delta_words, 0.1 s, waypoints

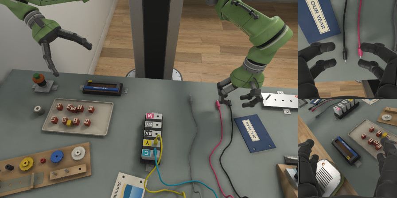R -268 473 480, 65 57 -50, -69 18 -70, 126, tips 18 -74 147, 18 74 147, -18 74 147, -18 -74 147. L 295 570 360, -6 98 -19, -99 -3 14, 43, tips 19 30 131, 18 -29 130, -18 -29 130, -18 30 130. Base. Camera 625, 0 84 55, 100 1 0

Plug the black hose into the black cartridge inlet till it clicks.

R right 0 tipaway 0 L right 9 down 14 away 4 tipaway 7 ccw 2 tipright 3 close 1t500500500i500500500m500499500r500500500 B500500500
